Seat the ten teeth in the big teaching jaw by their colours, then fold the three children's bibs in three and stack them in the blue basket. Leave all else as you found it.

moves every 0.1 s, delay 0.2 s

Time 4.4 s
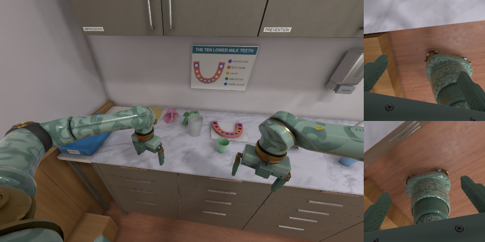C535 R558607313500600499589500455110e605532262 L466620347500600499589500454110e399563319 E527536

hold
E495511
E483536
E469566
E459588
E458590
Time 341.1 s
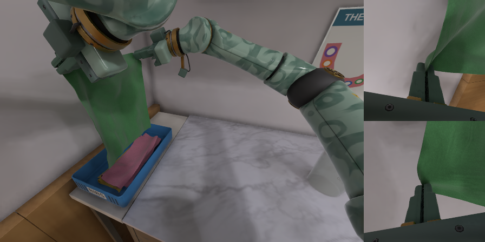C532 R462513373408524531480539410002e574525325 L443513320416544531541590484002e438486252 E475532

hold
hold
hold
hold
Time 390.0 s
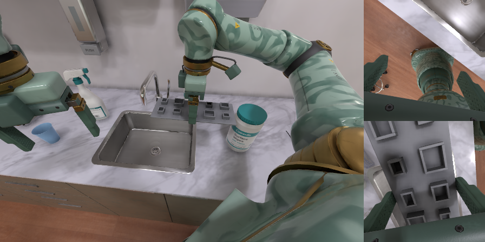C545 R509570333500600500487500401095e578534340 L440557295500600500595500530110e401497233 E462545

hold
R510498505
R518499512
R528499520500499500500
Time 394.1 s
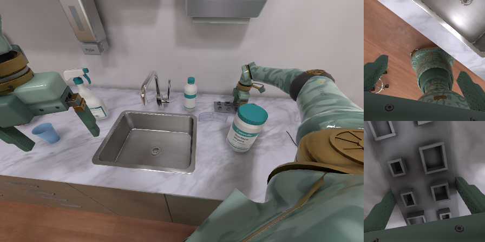C545 R578627404500600500489500401095e589550335 L440557295500600500595500530110e402497233 E462545

hold
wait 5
R500499499500500500515
hold
hold
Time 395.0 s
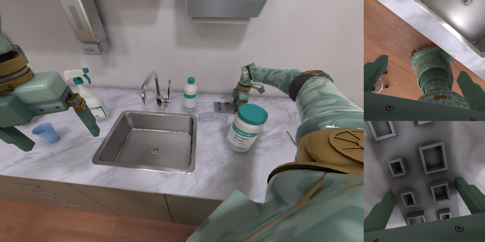C545 R578627404500600500489500401103e589551335 L440557295500600500595500530110e402497233 E462545

R500499500
hold
hold
hold
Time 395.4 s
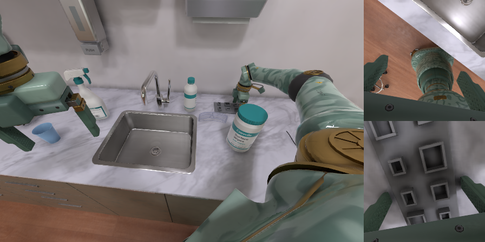C545 R578627404500600500489500401110e588550335 L440557295500600500595500530110e402497233 E462545

R500488499
R500476499
R500463497
R499456496
R498453492
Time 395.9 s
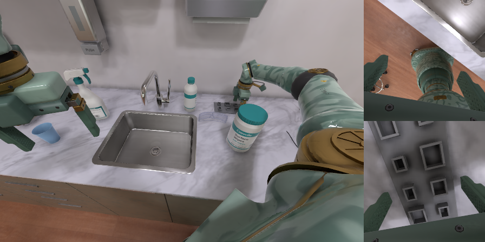C545 R578620404500600500489500401110e591547334 L440557295500600500595500530110e402497233 E462545

R496454488
R492456482
R487460476
R484463471
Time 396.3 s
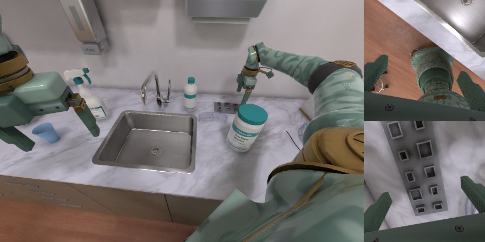C545 R577601400500600501489501401110e598541329 L440557295500600500595500530110e402497233 E462545

R482466469
R480469468
R477471467
R473476467
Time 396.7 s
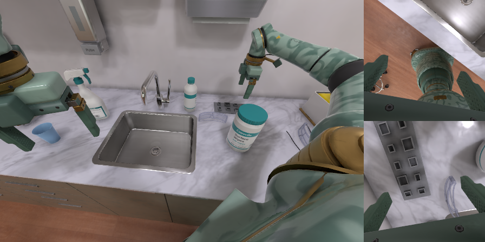C545 R570585388500600501489501401110e605539323 L440557295500600500595500530110e402497233 E462545

R470480466
R466486467499500501500
R463490468
R462493469
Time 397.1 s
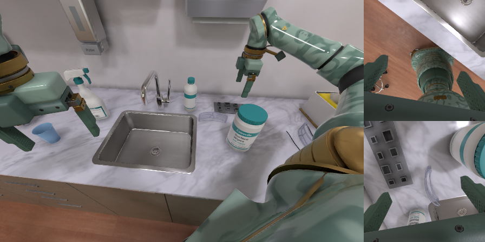C545 R559576374500600501489501401110e606538322 L440557295500600500595500530110e402497233 E462545

R461495469
R461495468
R461495468
R461495468e482494516
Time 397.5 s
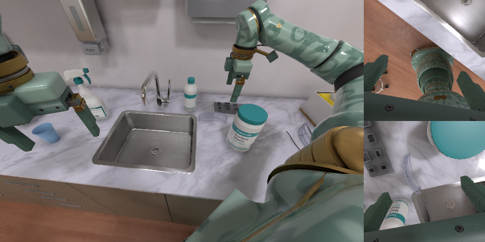C545 R543573361500600501489501401110e602538326 L440557295500600500595500530110e402497233 E462545

R462496470e479491517
R468496475e480494514
R476497481
R487499489
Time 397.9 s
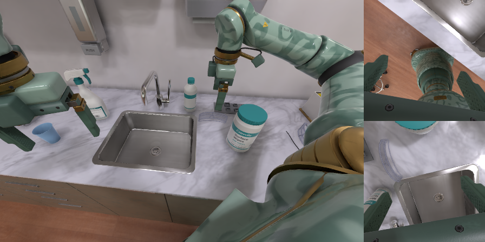C545 R527571348500600501489501401110e594535332 L440557295500600500595500530110e402497233 E462545

R496500495
hold
hold
hold
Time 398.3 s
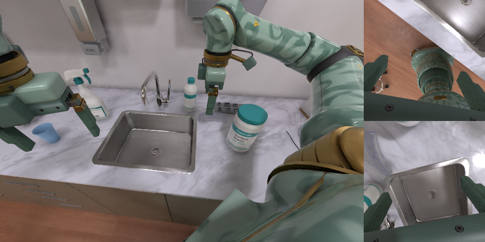C545 R523570344500600500489500401110e592535334 L440557295500600500595500530110e402497233 E462545

hold
hold
R500500500
hold
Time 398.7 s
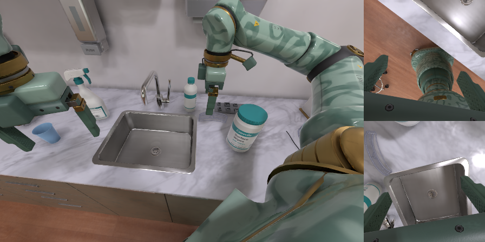C545 R523570344500600500489500401110e592535334 L440557295500600500595500530110e402497233 E462545

hold
hold
hold
hold
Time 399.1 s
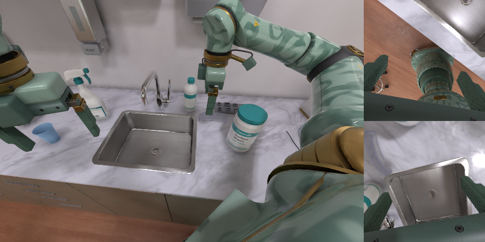C545 R523570345500600500489500401110e592535334 L440557295500600500595500530110e402497233 E462545

done
